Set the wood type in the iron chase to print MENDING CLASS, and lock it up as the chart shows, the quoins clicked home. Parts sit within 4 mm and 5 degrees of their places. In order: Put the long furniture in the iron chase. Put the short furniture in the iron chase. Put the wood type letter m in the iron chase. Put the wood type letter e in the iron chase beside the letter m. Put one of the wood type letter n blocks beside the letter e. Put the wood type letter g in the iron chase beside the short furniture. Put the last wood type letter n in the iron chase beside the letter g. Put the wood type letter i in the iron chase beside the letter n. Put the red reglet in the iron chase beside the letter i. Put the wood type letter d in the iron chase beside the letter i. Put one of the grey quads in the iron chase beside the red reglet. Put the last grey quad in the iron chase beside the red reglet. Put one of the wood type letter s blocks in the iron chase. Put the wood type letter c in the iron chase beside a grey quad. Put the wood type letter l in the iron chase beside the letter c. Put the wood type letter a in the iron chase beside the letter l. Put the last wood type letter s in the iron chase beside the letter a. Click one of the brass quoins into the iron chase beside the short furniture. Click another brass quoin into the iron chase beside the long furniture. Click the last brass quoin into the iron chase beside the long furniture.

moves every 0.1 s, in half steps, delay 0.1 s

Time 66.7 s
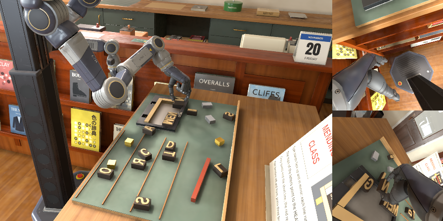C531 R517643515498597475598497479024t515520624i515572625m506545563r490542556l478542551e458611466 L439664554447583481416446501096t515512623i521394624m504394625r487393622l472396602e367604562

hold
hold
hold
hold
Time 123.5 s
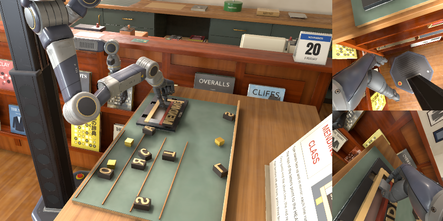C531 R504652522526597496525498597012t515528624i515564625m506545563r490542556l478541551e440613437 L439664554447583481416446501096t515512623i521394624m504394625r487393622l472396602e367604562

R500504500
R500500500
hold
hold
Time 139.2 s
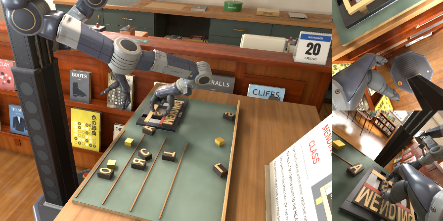C531 R499649498479598504405479522021t515523624i515574625m507543573r490540563l479539558e470581469 L443664545444583492418446519096t515512623i521394624m504394625r487393622l472396602e374603567

Rt499493501r500500502
R498500498502502496500i500499500r500500502l500500501
R496496498506502492500t499493500
R492490494508504486500t499492500
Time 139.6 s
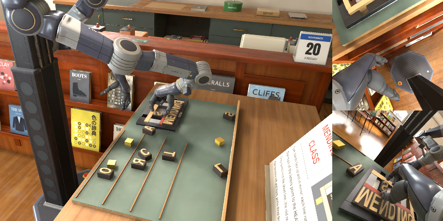C531 R499649498481598505405480523022t515522624i515574625m507544574r490540565l478539559e469582464 L443664545444583492418446519096t515512623i521394624m504394625r487393622l472396602e374603567

R488486492510506480500
R490488494510504484500
Rt501502500
Rt501504500
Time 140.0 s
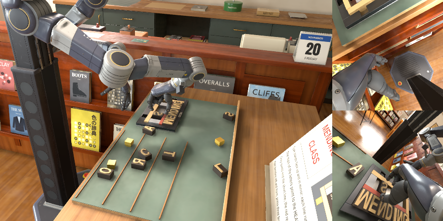C531 R498647497493599512404490524029t514515624i515574625m507544574r490540566l478539560e465585451 L443664544444583492418446519096t515512623i521394624m504394625r487393622l472396602e374603567

R498498502t501505500
hold
R498498498500502498500t500502500i500498500
Rt500505500i500496500
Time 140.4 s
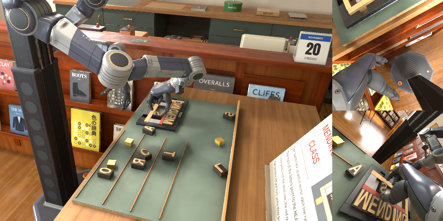C531 R498646498492599512404490524024t515519624i515574625m507544574r490540566l478539560e465585450 L443664545444582492418446519096t515512623i521394624m504394625r487393622l472396602e374603567

R496500496500500498500i500496500
R494500492502500496500t500505500i500496500
R492500488502502492500t500504500i500496500
R490500486502502492500t500504500i500496500
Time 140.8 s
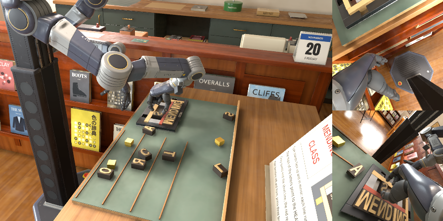C531 R497646496496599513404492525017t515524624i515569625m507544574r490540566l478539560e463587446 L443664545444583492418446519096t515512623i521394624m504394625r487393622l472396602e374603567

R492502486502500492500t500504500i500496500
R494500490502500494500t500505500i500496500
R494500494t500505500i500496500
R496506496500500498500t500504500i500496500
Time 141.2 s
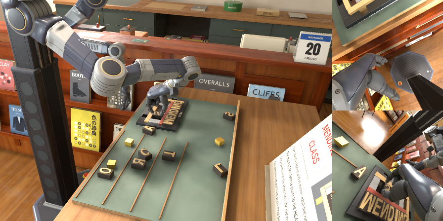C531 R496647494501599514403497526010t515529624i515565625m507544574r490540566l478539560e461588442 L443664544444583492418446519096t515512623i521394624m504394625r487393622l472396602e374603567

R498512498t500505500i500495500
R498514500t499505500i500495500
R498516502i500495500
R498516500t500505500i501495500
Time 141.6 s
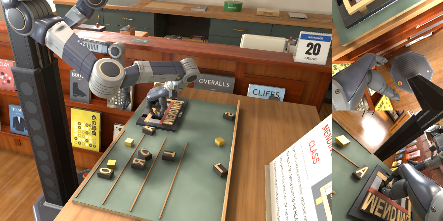C531 R496649493501599514403498526002t515535625i516559625m507544574r490540566l478539560e460589443 L443664544444583492418446519096t515512623i521394624m504394625r487393622l472396602e374603567

R498516500t500505500i500495500
R498512502t500505500i500495500
R498506504t500505500i501495500
R498502504t501504499i501495499m500500499
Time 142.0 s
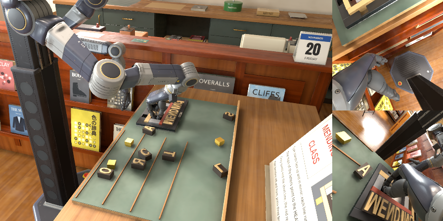C531 R496653493501599514403498526000t515540625i516554626m507544574r490540566l478539560e460590444 L443664544444583492418446519096t515512623i521394624m504394625r487393622l472396602e374603567

R500500506t501509497i502490497m500500497r500501498l501501498
R502500512t501511496i502489496r500500497
R502500518t500506498i500495498m500500497r500500497l501500497
R504498524i500495498m500500497r500500497l500500498e512492518
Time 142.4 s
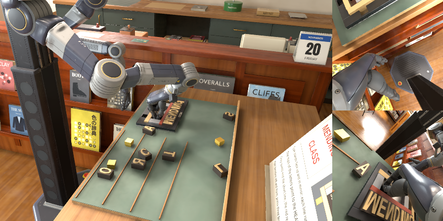C531 R496653495501599514403498526000t515542624i517552626m507544572r490540564l479540558e461590446 L443664544444583492418446519096t515512623i521394624m504394625r487393622l472396602e374603567

R506498528t500504498i500496498m500500497l500500498e512488520
R506498528i501495499m500500497r500501498l500501498
R504498528
R504498530
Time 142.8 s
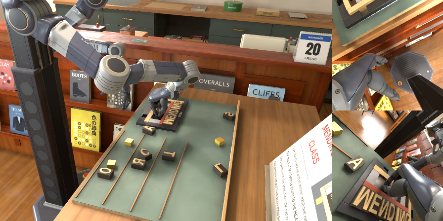C531 R498653501501599514403498526000t515541624i516553626m507544568r490541561l479540555e464588451 L443664545444583492418446519096t515512623i521394624m504394625r487393622l472396602e374603567

R506500528
R506500528i501497499m500500501
R504498528
R504498528
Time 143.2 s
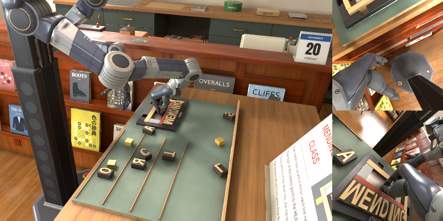C531 R500653508501599514403498526000t515540624i517551626m507544568r490541561l479540555e466587457 L443664545444583492418446519096t515512623i521394624m504394625r487393622l472396602e374603567

R506498528
R504498526t500504499
R502500522m500500501r500500501l500500501
R502500516i500499500
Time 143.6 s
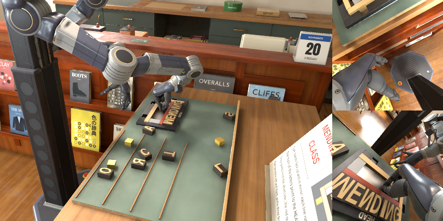C531 R501653514501599514403498526000t515540624i518551625m507544568r490541561l479540555e467586463 L443664545444583492418446519096t515512623i521394624m504394625r487393622l472396602e374603567

R502498510t500504499m500500502r500500502l500499501
Rl500499501
R498494498t499505498i500497499m499500500r499500500
R496482496m500500499l500500499
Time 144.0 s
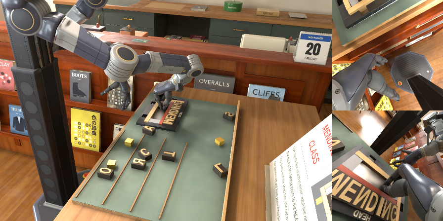C531 R502653515501599514403498526000t516540624i517552626m507544570r490541563l478539556e468585464 L443664544444583492418446519096t515512623i521394624m504394625r487393622l472396602e374603567

R496472496m500500498r500501498
R498478496
R498490498i501498499
hold
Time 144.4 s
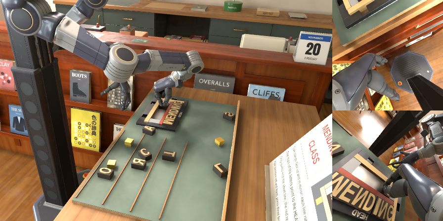C531 R502649514501599514403498526000t514540624i517551626m506544569r490541561l478540555e468585462 L443664545444583492418446519096t515512623i521394624m504394625r487393622l472396602e374603567

hold
Rt500503499i500501500m500500501r500499501
Rm500500502r500499502l501500501
Rl501500502
Rm500500502r500500502
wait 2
